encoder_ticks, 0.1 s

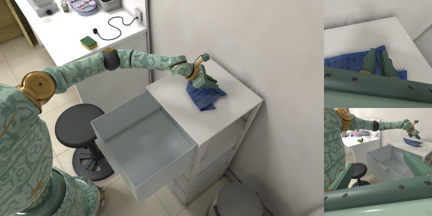R joints 60 34 -35 102 -74 87 -95, 449 -51 1057, -34 94 -8, 91 35 22, 110. L joints 62 71 -41 70 -143 53 16, 633 675 943, 71 39 -59, 47 -88 -2, 15. Torso joints 234. Camera 716 -85 1738, -24 55 -80, 91 41 0
2725,2432,1652,3212,1206,3040,962,110,2755,2855,1576,2842,415,2654,2227,15,234

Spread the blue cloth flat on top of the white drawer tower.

2725,2432,1652,3212,1206,3040,962,110,2789,2828,1567,2778,475,2668,2122,40,234
